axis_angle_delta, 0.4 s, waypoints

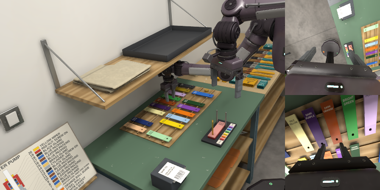R 373 -654 74, -1 1 -100, -98 -22 0, 47. L 512 -6 447, 0 0 -100, 0 -100 0, 110. Base. Camera 1116 641 909, -35 -81 -47, -88 45 -13

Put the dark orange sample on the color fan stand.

right position: 0.0 -5.0 0.0; rotation: -0.03 -0.02 1.00 11.9
left position: 0.0 0.0 0.0; rotation: 0.44 0.89 -0.10 0.1
base: 0.0 0.0 0.0
